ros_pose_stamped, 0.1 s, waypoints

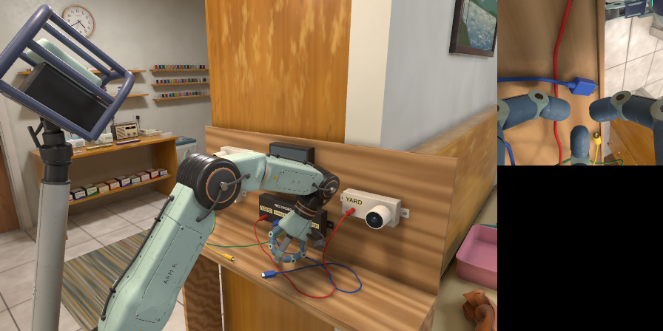R 452 -8 891, -34 31 -89, -68 58 46, 20, tips 0 -19 133, 15 9 132, -15 9 132. Base. Camera -190 -503 1393, 71 66 -27, 68 -74 -3
pose: {position: {x: 0.4522, y: -0.0076, z: 0.8909}, orientation: {x: 0.405, y: -0.883, z: -0.219, w: 0.091}}
gripper: {position: 0.0198}
thumb: {thumb_x: 0.0000, thumb_y: -0.0185, thumb_z: 0.1328}
index: {index_x: 0.0152, index_y: 0.0090, index_z: 0.1324}
middle: {middle_x: -0.0152, middle_y: 0.0087, middle_z: 0.1321}
base: {forward: 0.0000, left: 0.0000, turn_left: 0.000}

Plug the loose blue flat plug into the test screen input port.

pose: {position: {x: 0.4525, y: -0.0091, z: 0.8882}, orientation: {x: 0.428, y: -0.873, z: -0.213, w: 0.098}}
gripper: {position: 0.0199}
thumb: {thumb_x: 0.0000, thumb_y: -0.0183, thumb_z: 0.1324}
index: {index_x: 0.0153, index_y: 0.0090, index_z: 0.1325}
middle: {middle_x: -0.0154, middle_y: 0.0089, middle_z: 0.1322}
base: {forward: 0.0003, left: 0.0001, turn_left: 0.000}
